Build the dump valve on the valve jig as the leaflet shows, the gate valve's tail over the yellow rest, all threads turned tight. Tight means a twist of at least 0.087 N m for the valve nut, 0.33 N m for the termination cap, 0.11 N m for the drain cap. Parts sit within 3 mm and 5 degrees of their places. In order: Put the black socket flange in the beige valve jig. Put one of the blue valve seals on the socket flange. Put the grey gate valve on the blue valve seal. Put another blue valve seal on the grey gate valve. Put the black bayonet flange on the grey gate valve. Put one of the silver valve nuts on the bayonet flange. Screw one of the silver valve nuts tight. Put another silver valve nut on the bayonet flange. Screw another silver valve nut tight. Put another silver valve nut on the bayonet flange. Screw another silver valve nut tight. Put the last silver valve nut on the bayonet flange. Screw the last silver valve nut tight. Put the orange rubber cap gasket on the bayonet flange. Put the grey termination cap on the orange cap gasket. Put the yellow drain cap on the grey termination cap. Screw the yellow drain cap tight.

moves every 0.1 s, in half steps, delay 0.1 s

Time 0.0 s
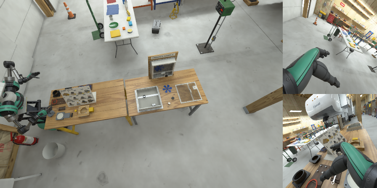C563 R150882404493549587595477521096t515488623i521606624m504606625r487607622l472604602e065915336 L097857521583545532540490409096t515512623i521394624m504394625r487393622l472396602e014819542

hold
R499498501
R498496504503500503500
R498492513507498504500
R498484521513498507500e507496499
R496478528517496512500e509492495
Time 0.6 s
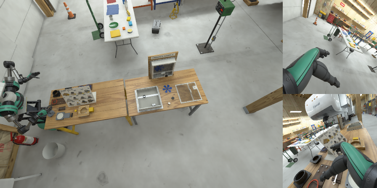C563 R149881405492547588595478521096t515488623i521606624m504606625r487607622l472604602e065915337 L097857521583545532540490409096t515512623i521394624m504394625r487393622l472396602e014819542

R492472535521496516500e511490495
R491466539524494522500e516488496
R489462546529492528500e516488496
R487458551533492532500e518486496
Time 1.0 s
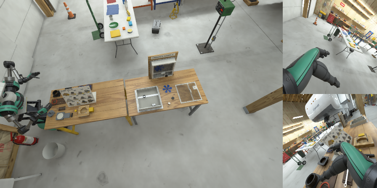C563 R148875413484533593597486521096t515488623i521606624m504606625r487607622l472604602e068913336 L097857521583545532540490409096t515512623i521394624m504394625r487393622l472396602e014819542

R486458552536492538500e519484493
R486456552537490545500e520482495
R486454552540488553500e523478495
R487454551541486560500e523476492
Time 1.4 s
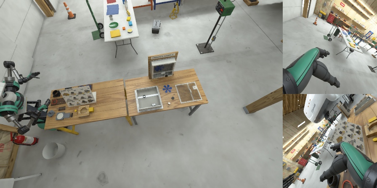C563 R144865424473503596596507527096t515488623i521606624m504606625r487607622l472604602e072909335 L097858521583545532540490409096t515512623i521394624m504394625r487393622l472396602e014819542

R493460548541486566500e523474492
R500464544541488572500e523472492
R508466537542490579500e521470491
R518468530542492585500e521468491
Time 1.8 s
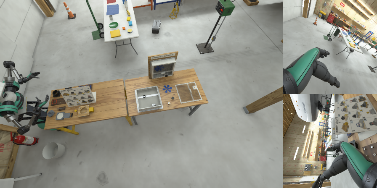C563 R143854433472462588581539543096t515488623i521606624m504606625r487607622l472604602e077904333 L097857521583545532540490409096t515512623i521394624m504394625r487393622l472396602e014819542

R531470521543494586500e523464492
R544472511547498587500e523462492
R555478500549502589500
R562484490552504589500
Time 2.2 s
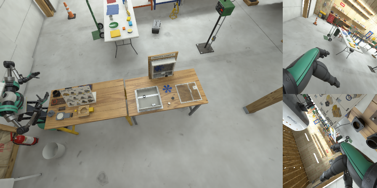C563 R150847438503427569546562564096t515488623i521606624m504606625r487607622l472604602e082897332 L097857521583545532540490409096t515512623i521394624m504394625r487393622l472396602e014819542

R567492478554506589500
R570502466560510589500
R570510455564512588500e512454486
R568516444569516584500e507454485
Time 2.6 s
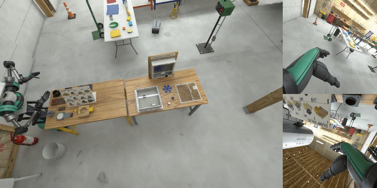C563 R168845431561428532508546589096t515488623i521606624m504606625r487607622l472604602e086887329 L097857521583545532540490409096t515512623i521394624m504394625r487393622l472396602e014819542

R563518429574518578500e503454483
R557522418579522574500e499456484
R550526408583526567500e495456483
R541526401588530560500e492458483
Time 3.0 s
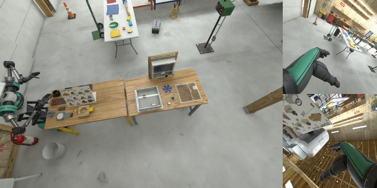C563 R183851414594467491508496600096t515488623i521606624m504606625r487607622l472604602e086877326 L097857521583545532540490409096t515512623i521394624m504394625r487393622l472396602e014819542

R532530395591532552500e489462483
R524532392591536543500e488468484
R513532389591542535500e486470486
R501532385590546528500e483468483
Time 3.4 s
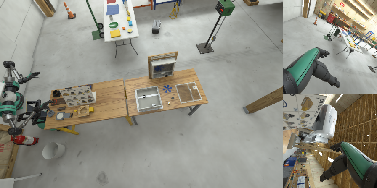C563 R189860391591517463540446574096t515488623i521606624m504606625r487607622l472604602e083870322 L097858521583545532540490409096t515512623i521394624m504394625r487393622l472396602e014818542

R493530385587548519500e482472484
R483532386582550511500e481478485
R476528390578554503500e481478485
R469528392574556499500
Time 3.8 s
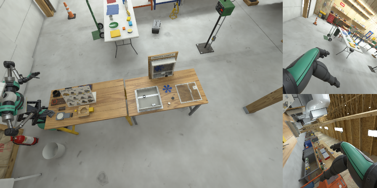C563 R187867370575550457562425521096t515488623i521606624m504606625r487607622l472604602e080866319 L097857521583545532540490409096t515512623i521394624m504394625r487393622l472396602e014819542

R463526397567556495500
R457528406560554490500
R453524413553554486500
R451522420547554486500
